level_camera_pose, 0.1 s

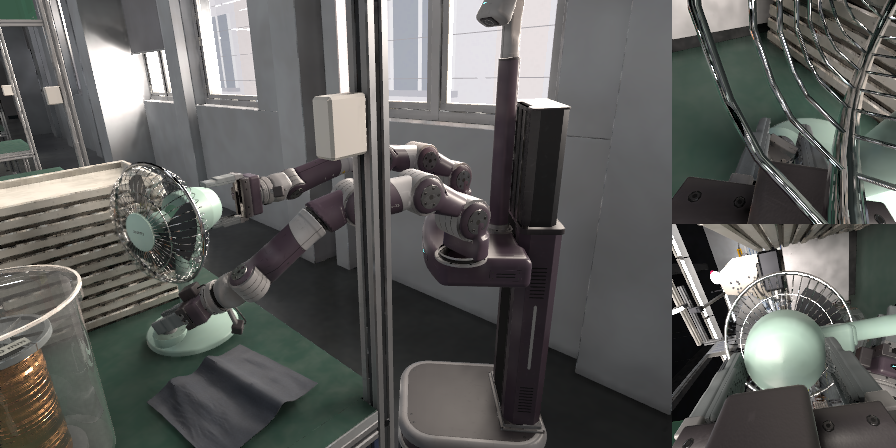R -302 293 969, -75 -1 -66, 0 100 -1, 86. L -395 504 825, -89 44 12, 13 0 99, 31. Camera 563, -2 34 94, 100 6 0
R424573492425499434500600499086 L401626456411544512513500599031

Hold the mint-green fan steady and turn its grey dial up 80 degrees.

R424574492425500434499600500081 L401626456413543525527500596019
